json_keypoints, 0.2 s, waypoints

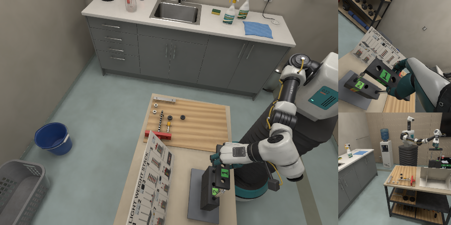R 647 -181 399, -7 -6 -100, 55 -84 2, 43, tips 17 17 124, 24 75 125, 7 75 125, -10 43 56, -22 42 51. Base. Camera 997 -204 1048, -48 -36 -80, -67 74 7
{"arm": {"points": [654.7, -172.8, 518.6, 629.4, -154.1, 398.6, 663.8, -206.9, 399.7], "thumb": [17.3, 17.1, 124.3], "index": [24.1, 75.3, 125.5], "middle": [6.9, 75.0, 125.3], "ring": [-9.7, 42.5, 55.9], "little": [-22.0, 41.8, 50.6]}, "base": [0.0, 0.0, 0.000]}

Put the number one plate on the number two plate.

{"arm": {"points": [663.6, -154.4, 515.2, 641.7, -140.5, 395.6, 668.3, -180.4, 395.7], "thumb": [19.1, 47.8, 115.3], "index": [22.2, 57.5, 121.5], "middle": [6.0, 59.3, 119.6], "ring": [-9.8, 42.7, 55.8], "little": [-21.7, 41.8, 50.5]}, "base": [-0.1, -0.4, 0.001]}
